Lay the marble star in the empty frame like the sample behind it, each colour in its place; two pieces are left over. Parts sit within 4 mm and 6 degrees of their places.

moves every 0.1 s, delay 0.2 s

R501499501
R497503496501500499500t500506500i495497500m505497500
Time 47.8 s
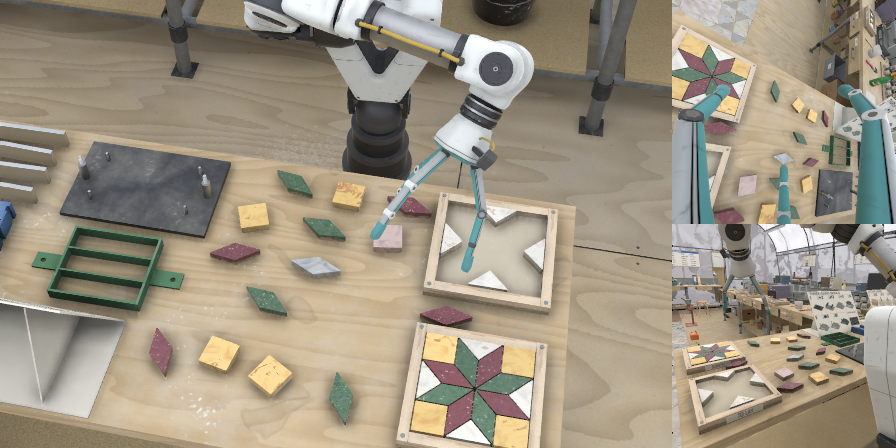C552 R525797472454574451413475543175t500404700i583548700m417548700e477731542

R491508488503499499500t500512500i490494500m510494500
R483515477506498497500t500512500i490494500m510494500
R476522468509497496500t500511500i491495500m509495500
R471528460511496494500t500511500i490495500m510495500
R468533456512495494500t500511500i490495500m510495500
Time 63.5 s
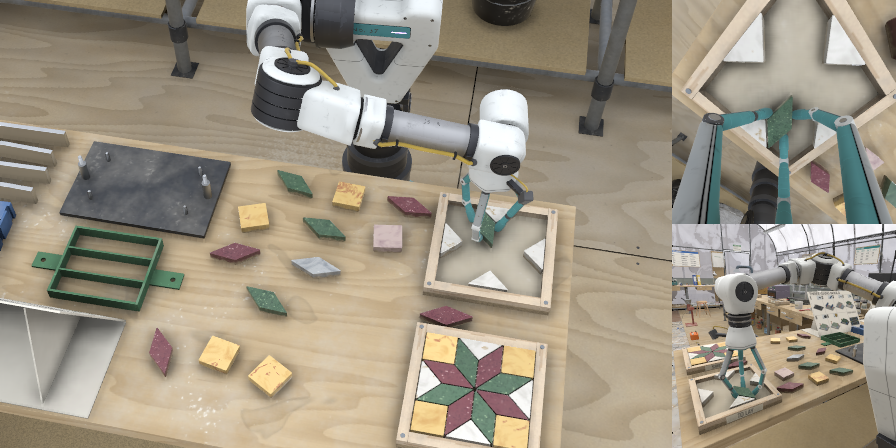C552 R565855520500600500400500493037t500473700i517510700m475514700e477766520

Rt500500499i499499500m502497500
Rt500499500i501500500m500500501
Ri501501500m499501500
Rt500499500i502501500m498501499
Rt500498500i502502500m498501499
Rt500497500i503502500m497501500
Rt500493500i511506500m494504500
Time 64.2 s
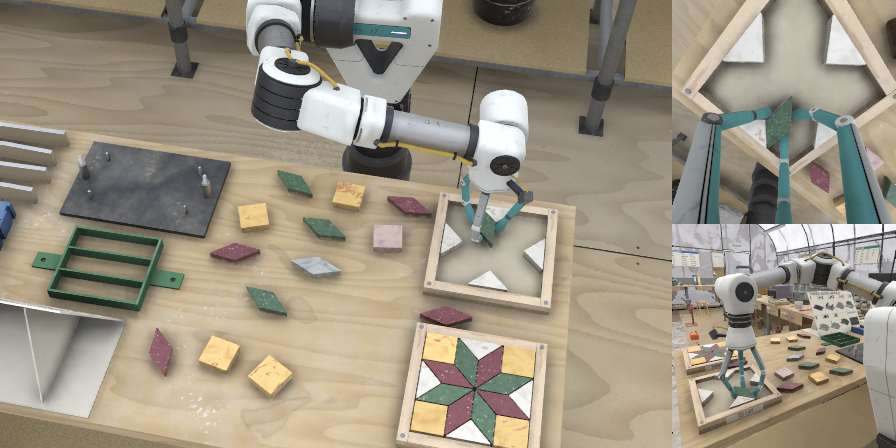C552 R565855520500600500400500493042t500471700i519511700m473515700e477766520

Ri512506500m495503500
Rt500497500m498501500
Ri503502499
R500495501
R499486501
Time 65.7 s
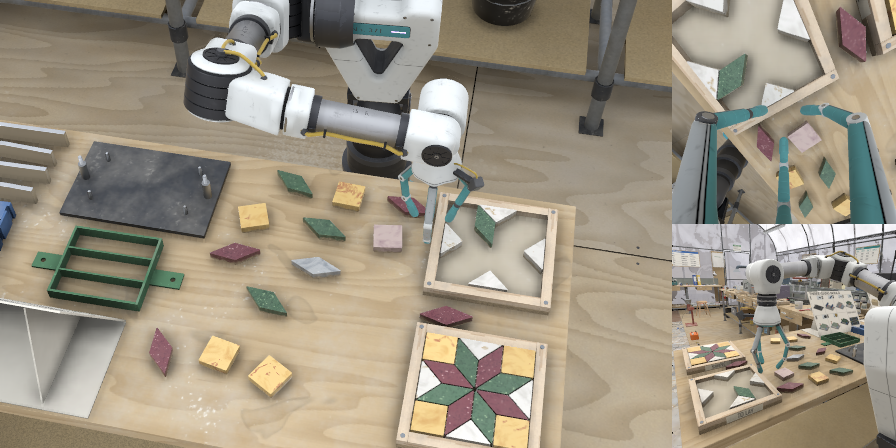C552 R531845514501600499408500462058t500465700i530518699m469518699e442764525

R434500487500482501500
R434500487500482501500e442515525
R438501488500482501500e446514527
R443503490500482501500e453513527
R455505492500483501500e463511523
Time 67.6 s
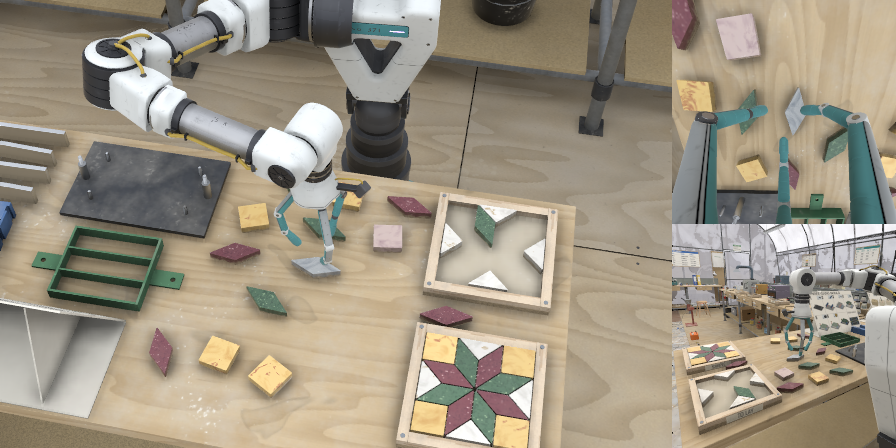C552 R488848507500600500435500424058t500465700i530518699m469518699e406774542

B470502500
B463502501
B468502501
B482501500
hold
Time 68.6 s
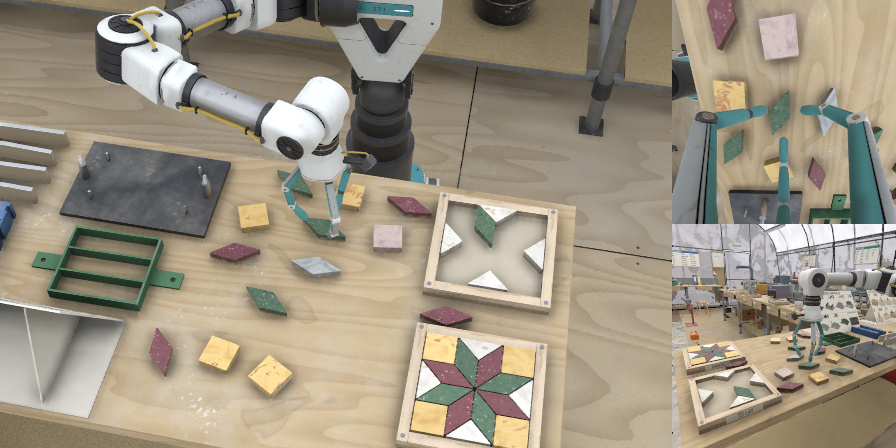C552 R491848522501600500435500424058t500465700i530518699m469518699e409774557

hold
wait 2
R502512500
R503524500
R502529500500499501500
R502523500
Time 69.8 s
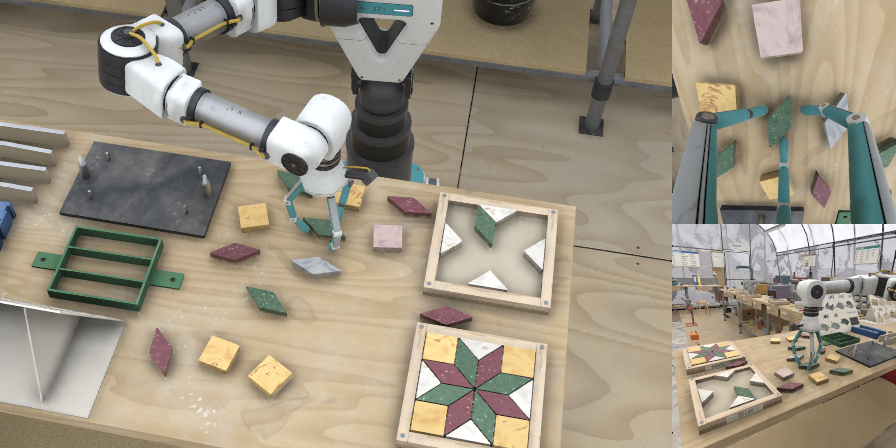C552 R491858521500600500435500424058t500465700i530518699m469518699e410779555

Rt500504500i498498501m503498501
hold
Rt500504500i497498501m504498500
Rt500504500i496498500m505498500
Rt500504500i496498500m505498500
Rt500504500i496497500m504498500
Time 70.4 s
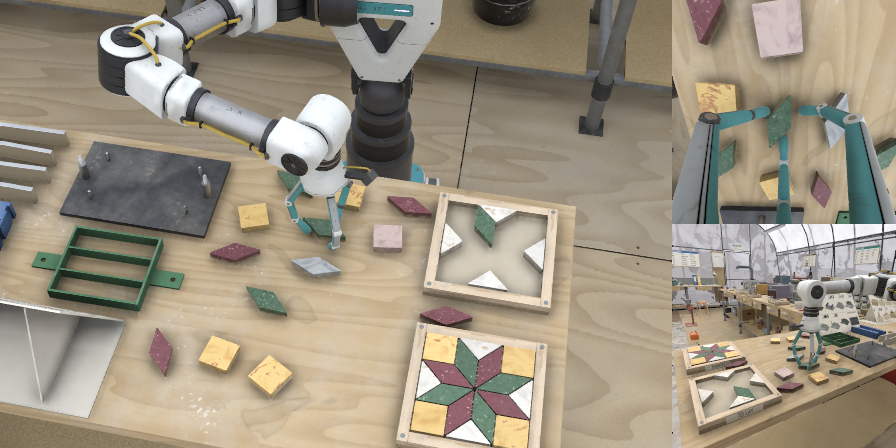C552 R491858521500600500435500424049t500470700i527516700m473515700e410779555

Ri496497500m504497500
Rt500504500i496498500m505495499
Rt500505499i495498499
Rt500506499i495498500m504495499
Ri496497500m503494499
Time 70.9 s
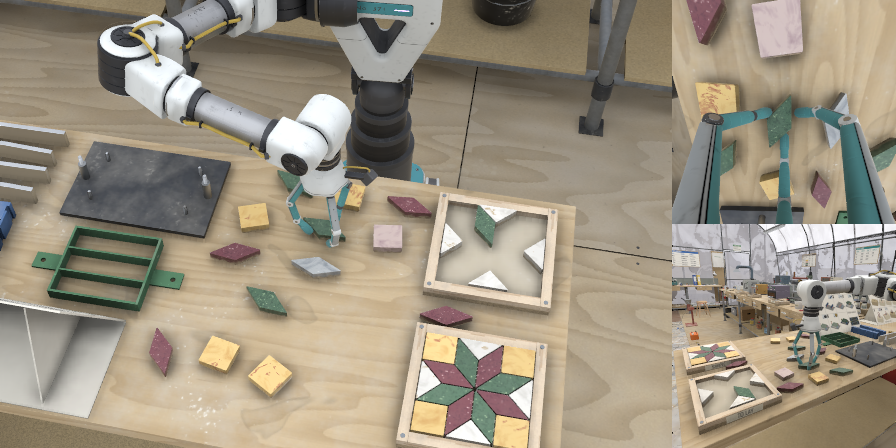C552 R491858521500600500435500424040t500473700i521512700m476515700e410779555

Ri496498500
Rt500504499
hold
R501494501
R501485501
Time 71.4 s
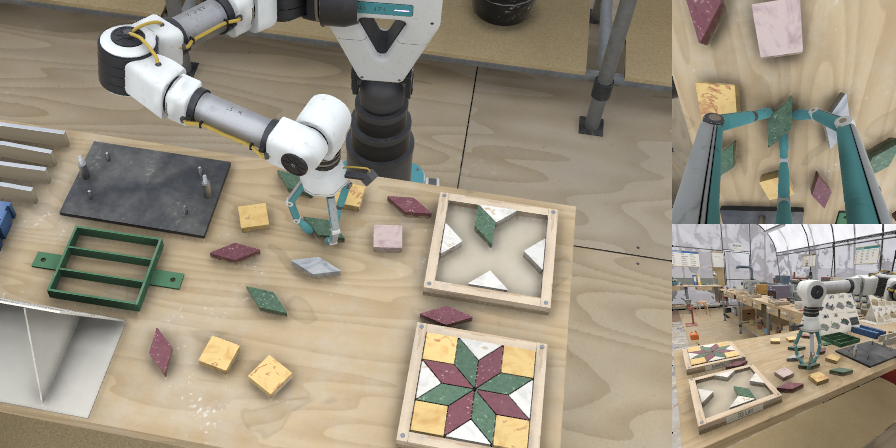C552 R491858521500600500435500424037t500473700i517510700m475514700e410779555

R506475500500498500500
R513469499500494500500
R527469496500490500500e521483489
R542475492500486500500
R554482490500484500500
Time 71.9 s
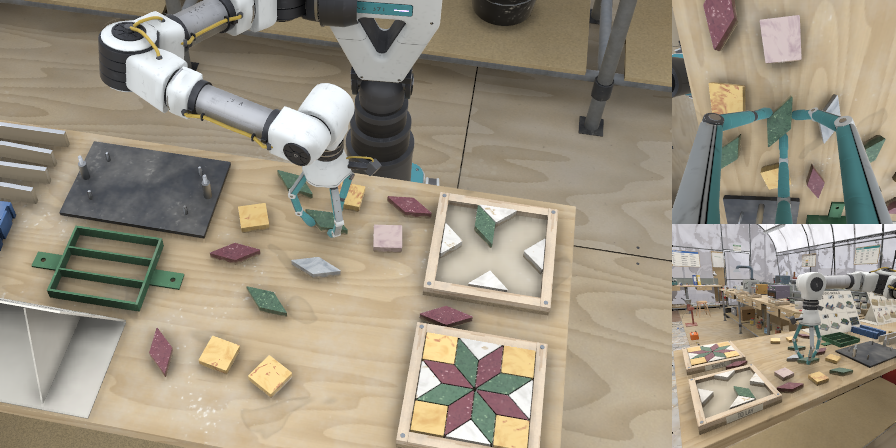C552 R494849521500600500440500420037t500473700i516510700m475514700e413775554

R561489489500483500500
R563493488500483500500
R563496488500483500500
R563498489499482500500e555500479
R563499489499482500500e556501482
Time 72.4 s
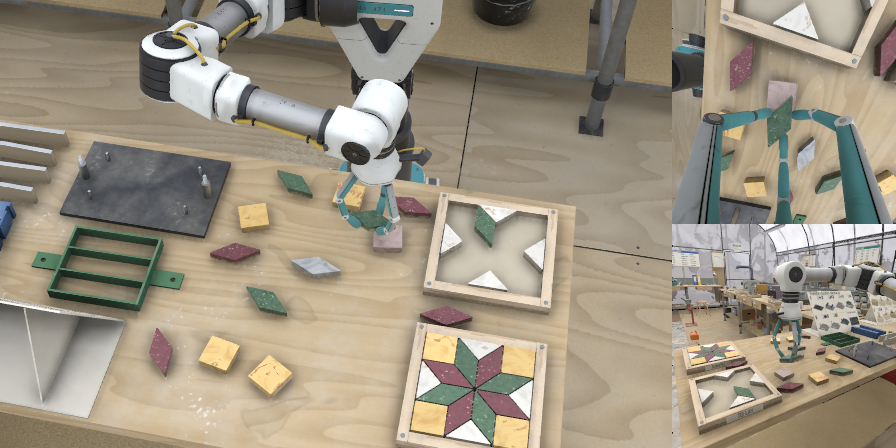C552 R521844514499600501463500407037t500473700i516510700m475514700e435772541

R563500489499482499500e557502485
R563501489500483499500
R559503489500483499500
R554504490499483500500
R543507492499484500500
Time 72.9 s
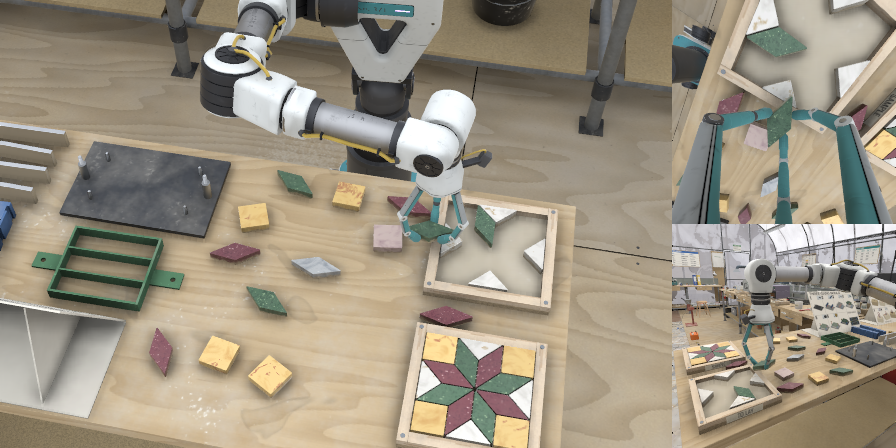C552 R547845508500600501489501401037t500473700i516510700m475514700e460773534

R530511495499486500500
R517511498499490499500
R507507500499494499500
hold
R501499501
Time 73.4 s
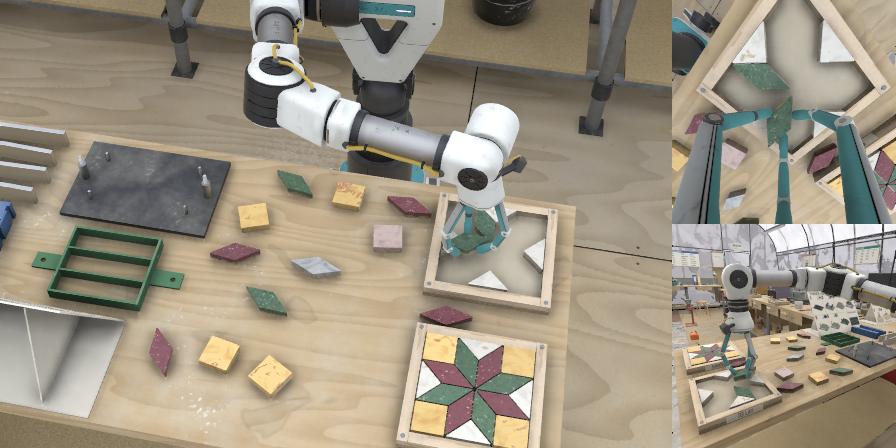C552 R557849506500600500505500400037t500473700i516510700m475514700e472776532

hold
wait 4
R501499501500499500500
R502500501500498500500
R502502500500497500500
R502504500
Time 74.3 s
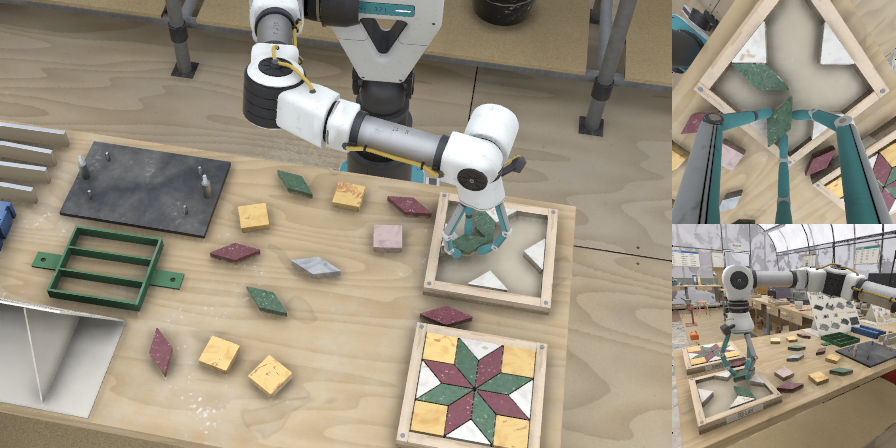C552 R557849506500600500507500400037t500473700i516510700m475514700e472776532

R501505501
R501505501
R501505501
R501505501
R501506501
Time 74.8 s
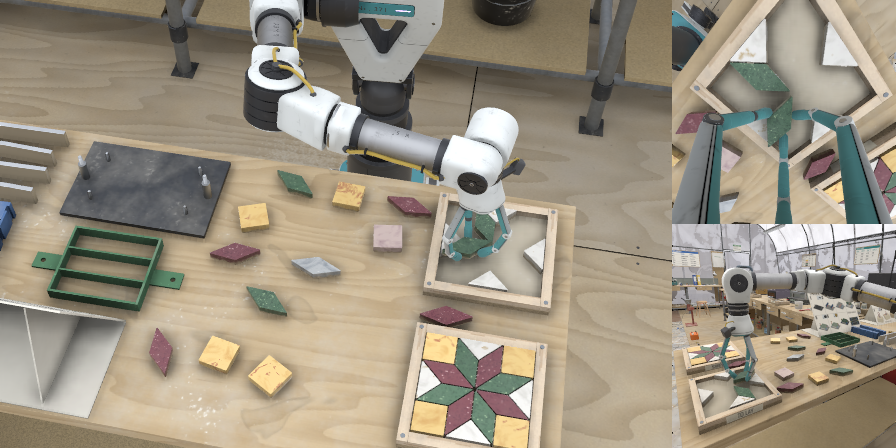C552 R558851505500600500508500400037t500473700i516510700m475514700e472778532

R501506501
R501505501
R501505501
R501504501
hold
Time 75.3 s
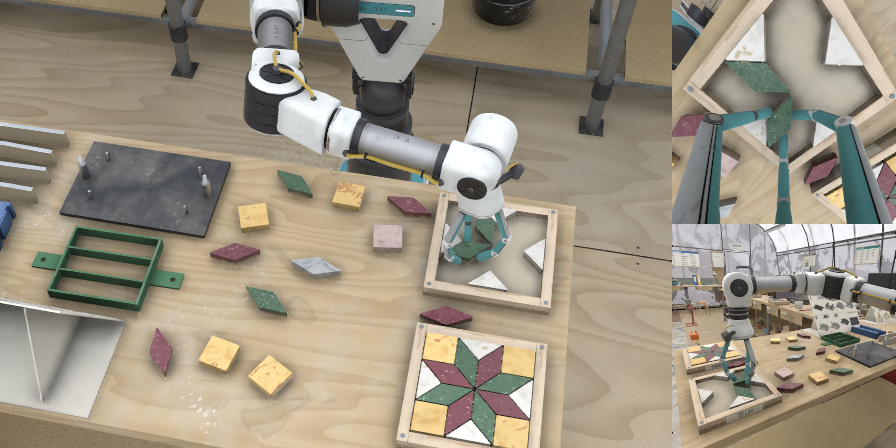C552 R558854505500600500508500400037t500473700i516510700m475514700e472779532

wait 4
R500500501
hold
hold
R501500501
hold
hold
Rt500501500i499499500m502497500
Rt500499500i501500500m500500501
Rm499500500
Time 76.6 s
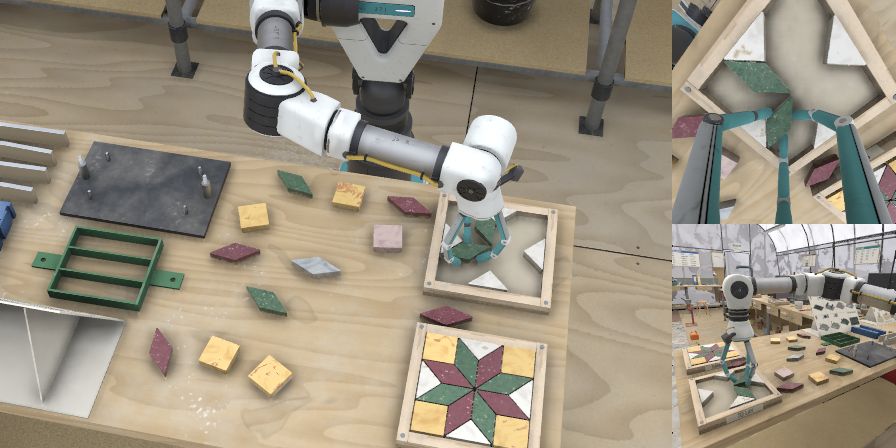C552 R557855505500600500508500400038t500472700i516510700m474514701e472780531

Rt500499500i502501500m498501500
R501500501t500498500i502502500m498501499
Rt500497500i503502500m497501500
Rt500492500i511506500m494504500
Rt500488499i516508499m490506499
Rt500486499i517509499m489507499
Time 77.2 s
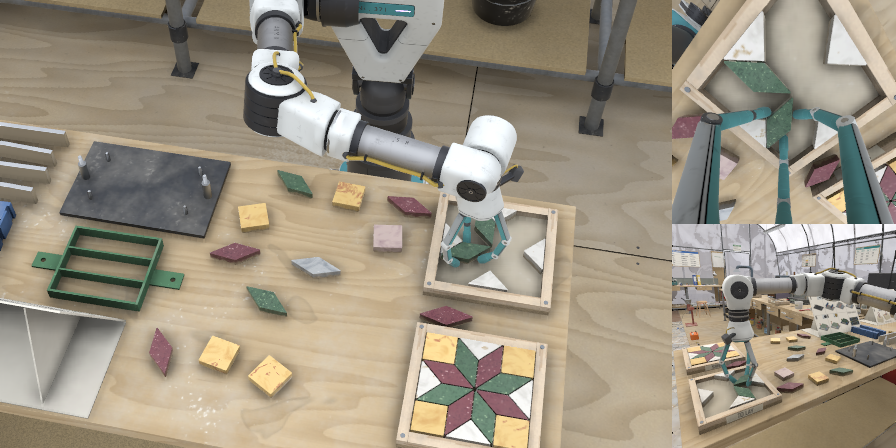C552 R557855506500600500509500400045t500469700i520512700m472515701e472780531

Rt500492500m493504499
Rm498502500
hold
Rm501500500
hold
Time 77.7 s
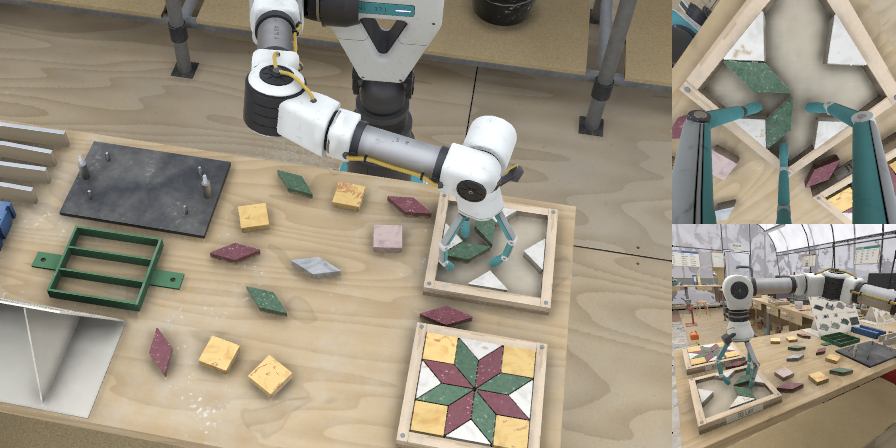C552 R557855506500600500508500400076t500455700i538522699m461523700e472780531

R500494501
R499485502
R490477504500501500500
R476475507500503501500
R460478510500505501500
R446483513500507500500e446488507
R437488515500507500500e436490511
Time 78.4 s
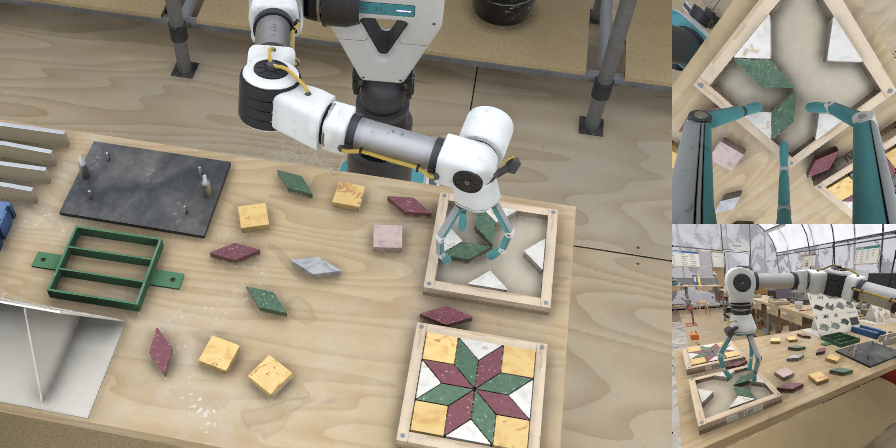C552 R553849507500600500507500400076t500455700i538522699m461522700e465775533

R433493516501508500500
R432497516501508501500
R433499516501508501500
R433499516500508501500
R433499517501508501500e437504529
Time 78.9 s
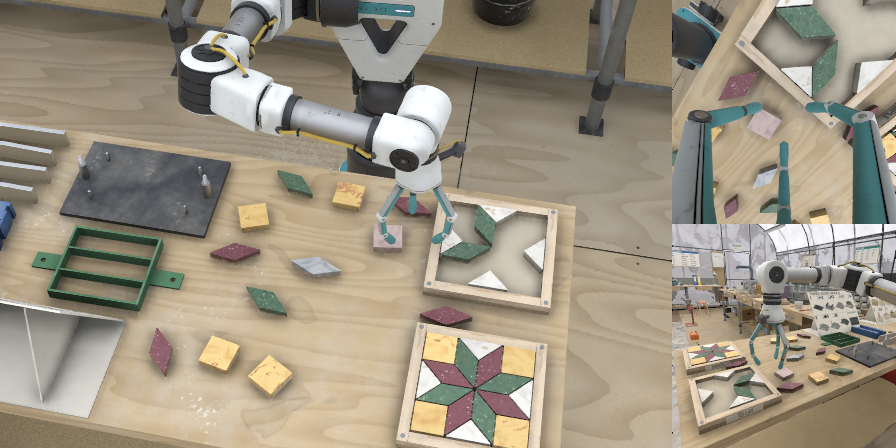C552 R522845514500600500494500400076t500455700i538522699m461522700e437773540

R433499517501508501500e437504534
R433499517501508501500e441505537
R433499516500508501500e441507542
R433499516500508501500e444510545
R434500516500508500500e447511549
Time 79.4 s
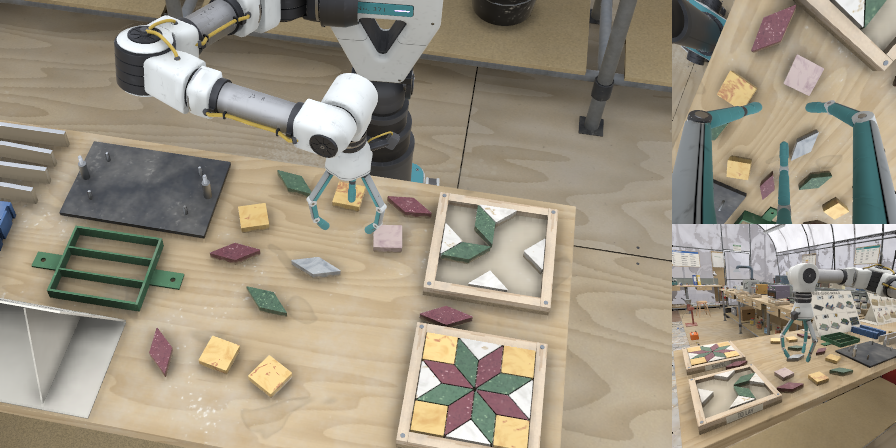C552 R496845521500600500484500401076t500455700i538522699m461522700e411775555

R434502516501508500500e451513551
R437506515501508501500e455513552
R443509514501508501500
R456513511500508501500
R471516508500507501500
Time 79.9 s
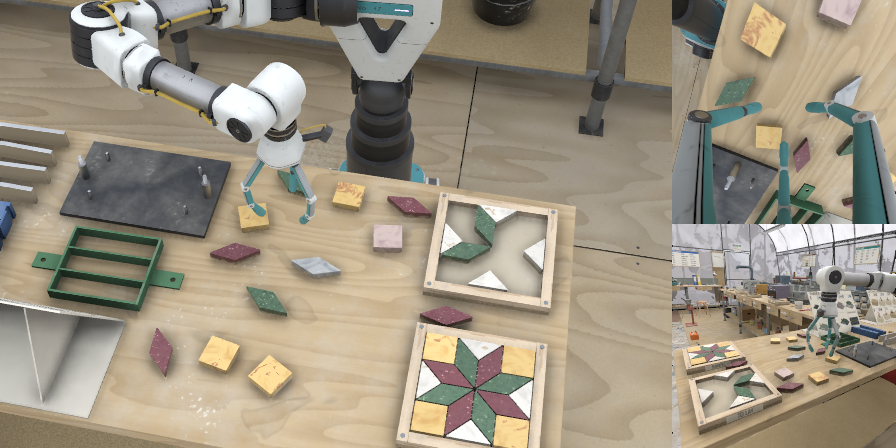C552 R468846528501600500472500404076t500455700i538522699m461522700e391780577

R485515505500505501500
hold
R500503501
hold
hold
